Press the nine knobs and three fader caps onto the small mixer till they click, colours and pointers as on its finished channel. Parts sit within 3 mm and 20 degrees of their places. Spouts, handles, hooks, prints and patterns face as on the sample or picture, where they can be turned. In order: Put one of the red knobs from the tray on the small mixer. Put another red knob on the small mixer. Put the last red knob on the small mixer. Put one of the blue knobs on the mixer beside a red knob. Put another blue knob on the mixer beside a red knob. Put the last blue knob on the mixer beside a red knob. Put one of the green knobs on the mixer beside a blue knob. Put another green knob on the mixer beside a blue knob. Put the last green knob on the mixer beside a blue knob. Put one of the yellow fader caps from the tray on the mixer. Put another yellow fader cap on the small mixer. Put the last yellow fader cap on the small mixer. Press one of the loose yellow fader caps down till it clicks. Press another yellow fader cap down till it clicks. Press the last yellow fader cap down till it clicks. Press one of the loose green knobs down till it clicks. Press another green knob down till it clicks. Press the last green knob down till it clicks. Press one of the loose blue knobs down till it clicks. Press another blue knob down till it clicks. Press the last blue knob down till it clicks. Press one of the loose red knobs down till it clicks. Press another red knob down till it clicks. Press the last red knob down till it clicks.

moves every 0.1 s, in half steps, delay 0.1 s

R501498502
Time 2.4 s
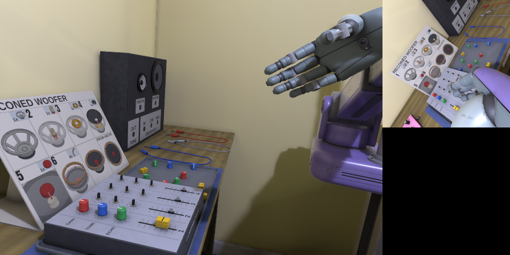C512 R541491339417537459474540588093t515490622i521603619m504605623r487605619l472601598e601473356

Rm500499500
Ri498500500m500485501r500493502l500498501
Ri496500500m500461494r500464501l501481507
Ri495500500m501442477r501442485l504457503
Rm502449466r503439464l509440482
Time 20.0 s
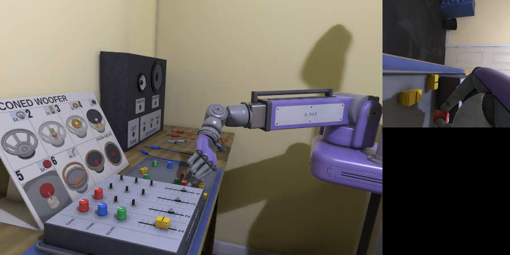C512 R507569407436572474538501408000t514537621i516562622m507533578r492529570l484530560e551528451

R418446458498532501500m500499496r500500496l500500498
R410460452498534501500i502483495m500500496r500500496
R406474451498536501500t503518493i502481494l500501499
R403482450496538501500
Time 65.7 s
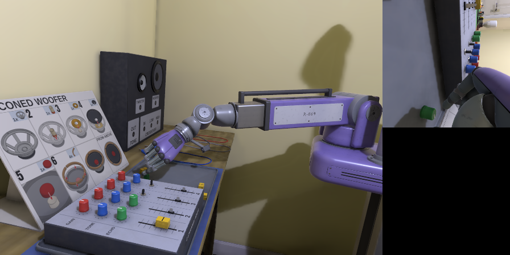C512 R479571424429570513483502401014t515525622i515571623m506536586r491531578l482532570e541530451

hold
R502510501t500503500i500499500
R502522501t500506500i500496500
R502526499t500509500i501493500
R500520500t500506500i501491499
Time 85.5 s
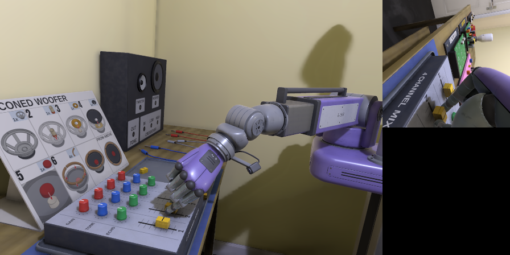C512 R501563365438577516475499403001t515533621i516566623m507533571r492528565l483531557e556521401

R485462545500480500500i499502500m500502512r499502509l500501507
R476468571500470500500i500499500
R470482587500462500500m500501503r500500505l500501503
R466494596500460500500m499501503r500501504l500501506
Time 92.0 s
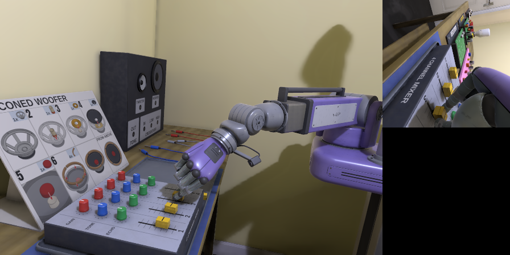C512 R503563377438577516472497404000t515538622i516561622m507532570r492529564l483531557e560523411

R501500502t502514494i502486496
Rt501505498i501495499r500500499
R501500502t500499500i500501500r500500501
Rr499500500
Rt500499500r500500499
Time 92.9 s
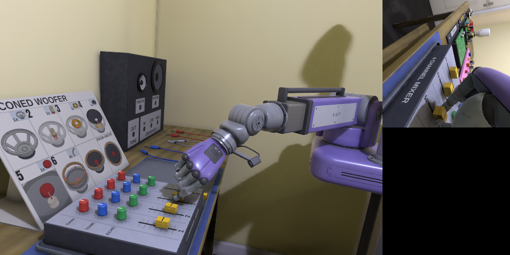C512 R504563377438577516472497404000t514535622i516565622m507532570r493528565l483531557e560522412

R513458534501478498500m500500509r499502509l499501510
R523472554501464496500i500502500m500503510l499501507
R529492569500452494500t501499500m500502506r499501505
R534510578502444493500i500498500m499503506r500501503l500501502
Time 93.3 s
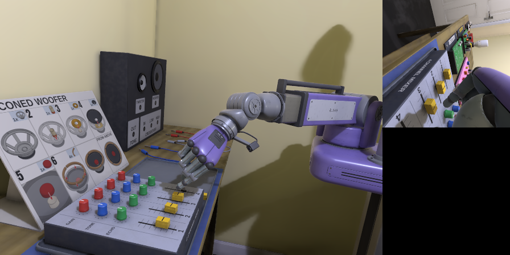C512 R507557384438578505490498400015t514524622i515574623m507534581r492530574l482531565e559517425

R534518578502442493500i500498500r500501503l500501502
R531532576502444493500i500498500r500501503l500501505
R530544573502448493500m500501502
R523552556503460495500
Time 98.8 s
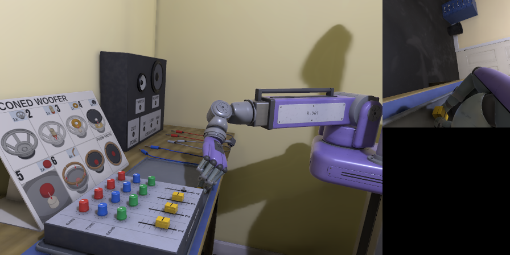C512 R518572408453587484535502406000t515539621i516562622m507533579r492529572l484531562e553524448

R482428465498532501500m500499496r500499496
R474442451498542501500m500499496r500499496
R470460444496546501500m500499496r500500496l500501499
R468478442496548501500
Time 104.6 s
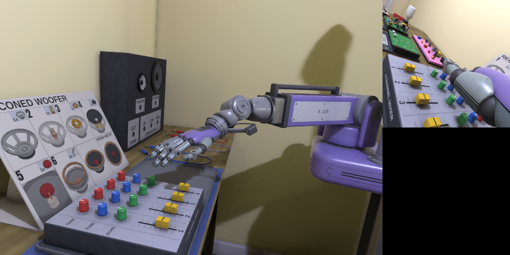C512 R507558390477593471423464447000t554590584i518604619m503603623r483617612l461609591e560521434

Rt471463497i500462498m501455471r508433463l517434476
Rt481476494i501486497l516466470
Rt490489497i500495498m501495492l508490483
Rt495497497i500497499m501496493r500498494l502497493
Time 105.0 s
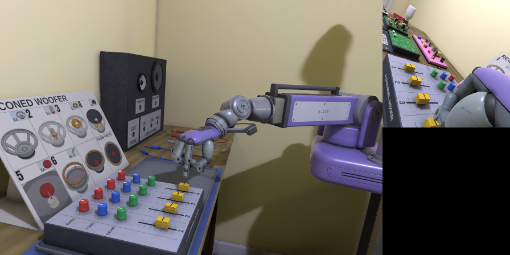C512 R507558390477593471423464447000t528550584i517553620m506540594r491534584l479535578e560521434

R502506501t498498499
R502522501t498498498i500498500
R502530499i500499500
R500528500
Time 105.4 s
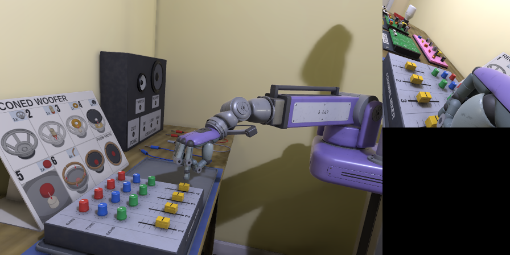C512 R507561390477593471423464447000t522545581i518550619m506536587r491532578l481532571e560524434

R501522502t499500499
R501522502
R498526501502500499500
R498526501
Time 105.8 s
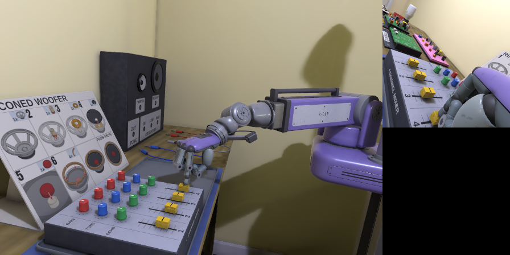C512 R507562390476592470424463447000t522545580i517551620m506536587r491532578l481532571e561526434

Ri500497499
hold
Ri501496499
R496522499i501495499
R496508499
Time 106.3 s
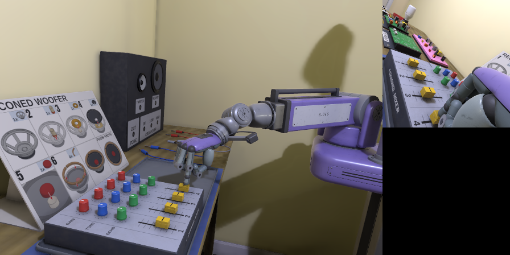C512 R507562391475592470424462447000t522545580i518552620m506536587r491532578l481532571e561526434

R496492495503502497500i501495498
R493484475501512498500i501495498
R492480455499526498500
R492486440500534500500i499500500
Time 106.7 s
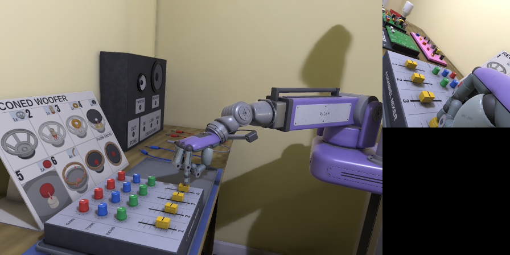C512 R506561386475593473419465453000t522545580i519547618m506536587r491532578l481532571e561523428

R492494442500534500500i499501500
R494504462501522502500i500501501
R498514486
R500520500
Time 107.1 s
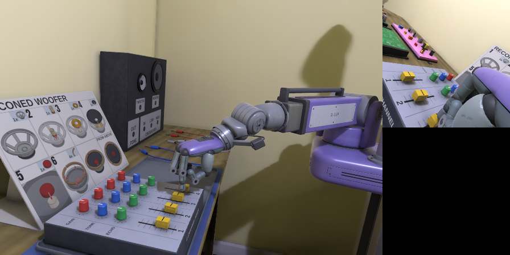C512 R504561378470593478413464467000t522545580i518548619m506536587r491532578l481532571e563524416

R501520502i500501500
R501522504i499502501
R501526502499500498500
R499528502i499501500
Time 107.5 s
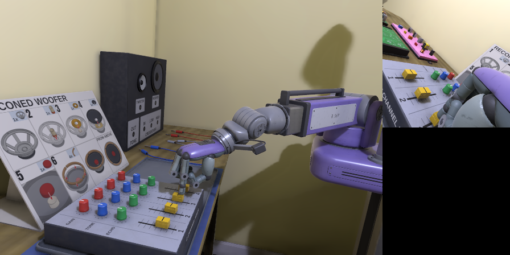C512 R505562378469592477413463467000t522545580i518550619m506536587r491532578l481532571e563526416

hold
hold
Ri500501500
Ri499502501
R494518502
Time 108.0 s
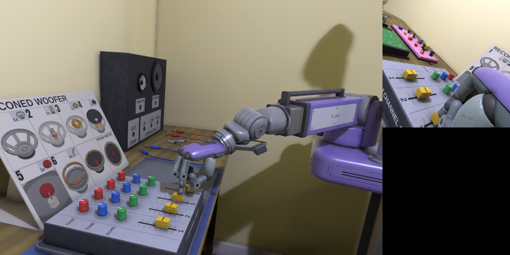C512 R505562378469592476414462467000t522545580i517552620m506536587r491532578l481532571e564526416

R492500502i500497499
R489488489i500498499
R487480466i500497499
R488482449
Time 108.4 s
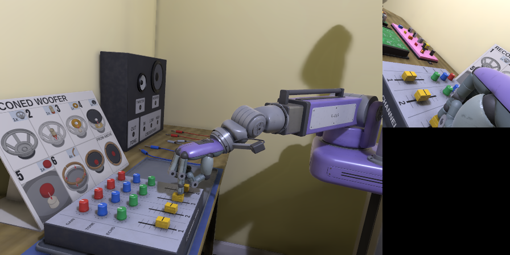C512 R503561375470593478413464467000t522545580i518549619m506536587r491532578l481532571e562524413

R489490443i500501500
R490502455i500501500
R496510476
R501518496i500498500
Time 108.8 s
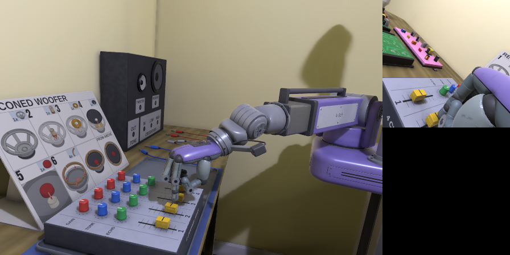C512 R501561365471593478413464467000t522545580i518549619m506536587r491532578l481532571e559524405

R502520501
R501520502i500499500
R499524502i500501500
R499528502
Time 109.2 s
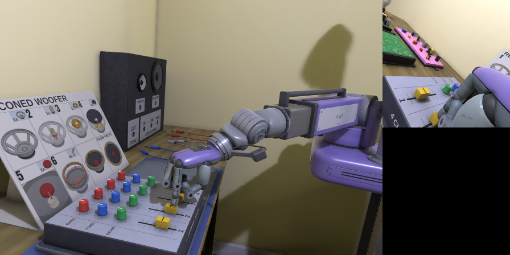C512 R502562365470592477413463467000t522545580i518550619m506536587r491532578l481532571e559526405

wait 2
Ri500498499
Ri500497499
R494524502
R494508502
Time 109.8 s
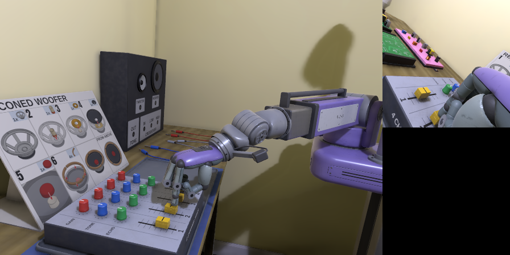C512 R502562366469592476413462467000t522545580i517552620m506536587r491532578l481532571e560526405

R490492503i501497499
R473480507i501497499
R454472513
R434478518i500501500
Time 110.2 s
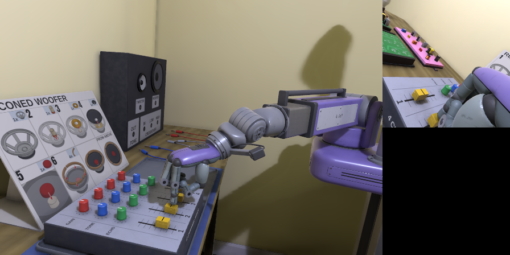C512 R499560366470593478413464467000t522545580i518548619m506536587r491532578l481532571e555523406

R425488520
R427498520
R440502516i500498500
R465508509
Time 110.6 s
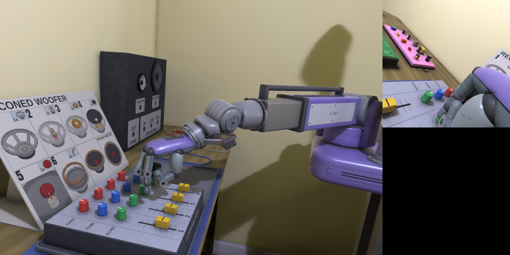C512 R484559369471593477413465467000t522545580i518549619m506536587r491532578l481532571e542522407

R489516505i500499500
R501520502i500501500
R502520501i499502501
R502524501
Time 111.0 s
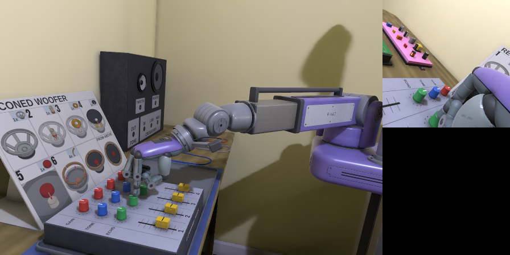C512 R481561370470593477413464467000t522545580i518549619m506536587r491532578l481532571e540524408

R500530500
hold
hold
R496510501
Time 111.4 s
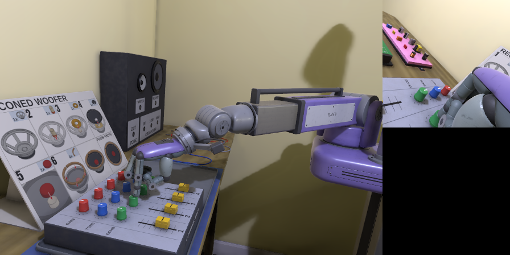C512 R482561370469592477413463467000t522545580i518550619m506536587r491532578l481532571e541525408

R497492505
R501484525i500499500
R509478547
R517484562
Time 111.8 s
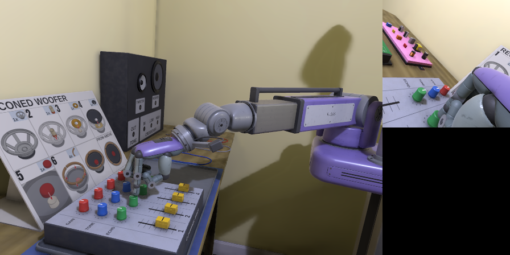C512 R482560373470593478413464467000t522545580i518550619m506536587r491532578l481532571e541522412

R516494560
R511508539
R504516515
R501522502
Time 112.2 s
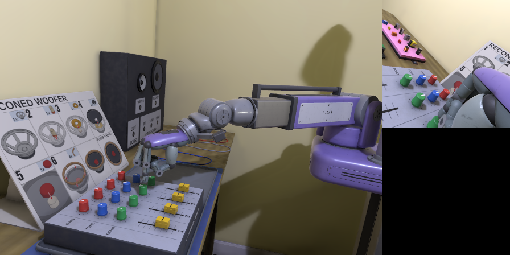C512 R484560382471593477413464467000t522545580i518550619m506536587r491532578l481532571e544523419

R500522500
R502526501
R501530502
R498530501
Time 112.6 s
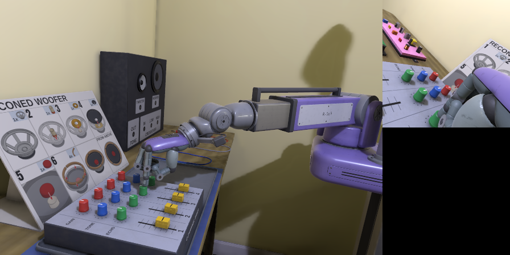C512 R484561382469592477413463467000t522545580i517551620m506536587r491532578l481532571e544525419

hold
Ri501497499
hold
Ri501496499
R496520499i500496499
R496500499
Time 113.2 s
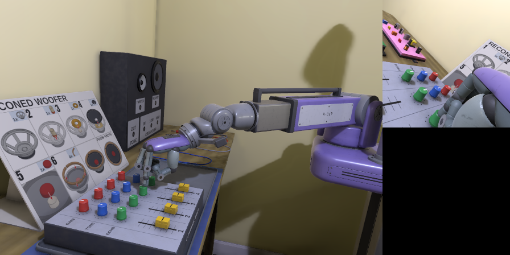C512 R485561383469592477413462467000t522545580i518552620m506536587r491532578l481532571e544525419

R499486513i500495498
R506480536
R513480556i500499500
R517490564i500501501
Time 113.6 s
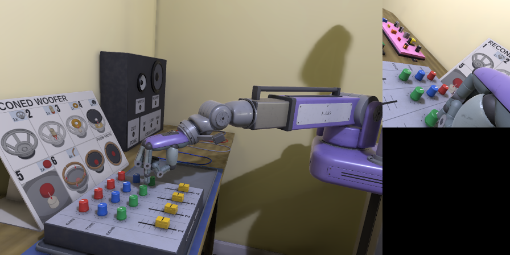C512 R485559387470593477413464467000t522545580i518547618m506536587r491532578l481532571e545522424

R514502550i500502501
R507512527
R502520508
R500524500
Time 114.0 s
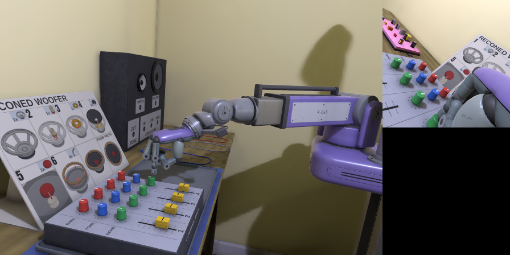C512 R487560395470593477413464467000t522545580i518549619m506536587r491532578l481532571e547524429

R502524499
R500530500
R500532500
R498532499i500499500
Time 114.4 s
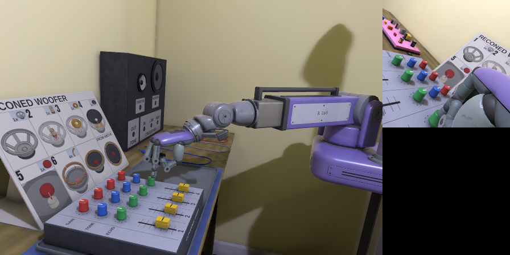C512 R487561395469592477413463467000t522545580i518551620m506536587r491532578l481532571e548525430

hold
Ri500498499
Ri500497499
R496528499
R496510499i500498499
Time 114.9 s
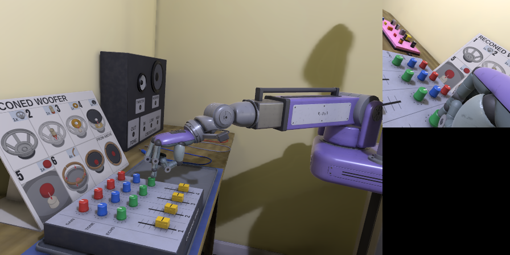C512 R488561395469592476413462467000t522545580i517552620m506536587r491532578l481532571e548525430

R492492500i500496499
R476484502
R463480508
R454484513i500501500
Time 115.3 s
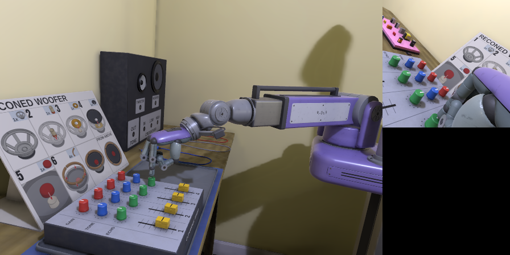C512 R483559395471593478413464467000t522545580i518548619m506536587r491532578l481532571e544523429

R456494514
R472508510
R491516505
R501520502
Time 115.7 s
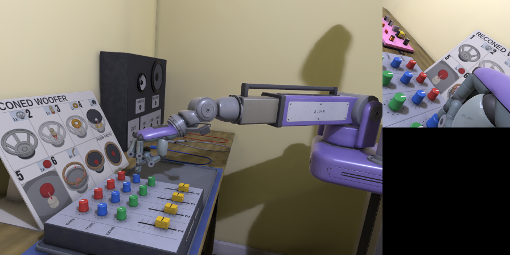C512 R477560397471593477413464467000t522545580i518550619m506536587r491532578l481532571e538523430

R502522501
R502526501
R500530500
R498530501
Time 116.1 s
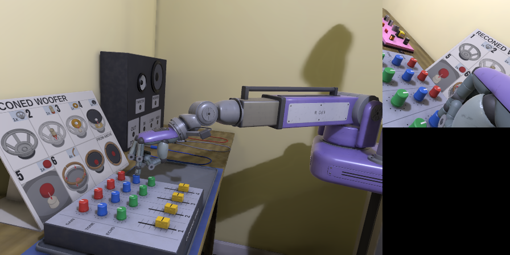C512 R477561397469592477413463467000t522545580i518552620m506536587r491532578l481532571e538525431

R498530501i500497499
hold
hold
Ri501495498
R496520499
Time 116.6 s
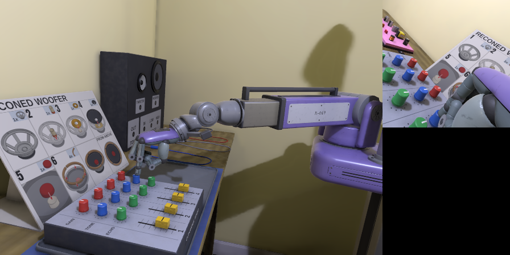C512 R477561397469592476413462467000t522545580i517552620m506536587r491532578l481532571e538525431

R496500499
R494488487i500497499
R491480465
R490480449i500499500
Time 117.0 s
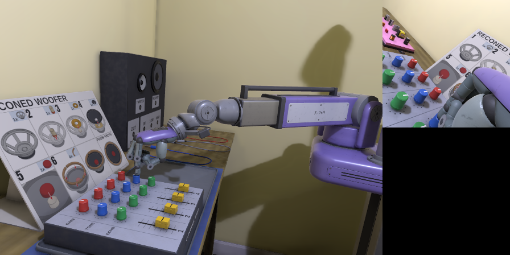C512 R476560394471593477413464467000t522545580i518549619m506536587r491532578l481532571e537523428

R489488443
R492502455i500501500
R496512476i500501500
R501520496
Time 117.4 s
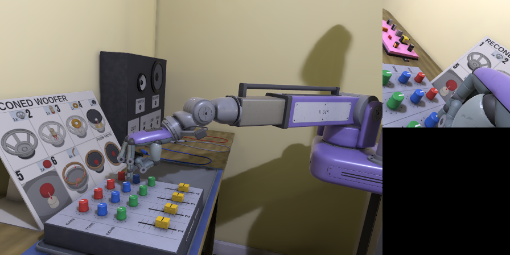C512 R474560385471593478413464467000t522545580i518549619m506536587r491532578l481532571e534523420

R502522501i500499500
R502522501
R500530500
R498532501i500499500
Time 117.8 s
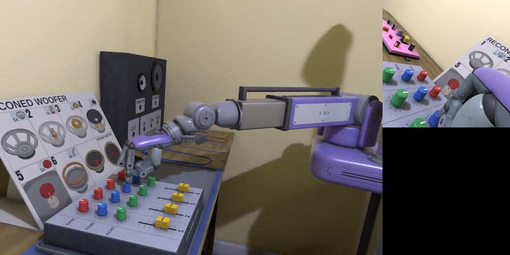C512 R474561385469592477413463467000t522545580i518550619m506536587r491532578l481532571e535525420

hold
hold
hold
R496510499i500498499
R496492495i500497499
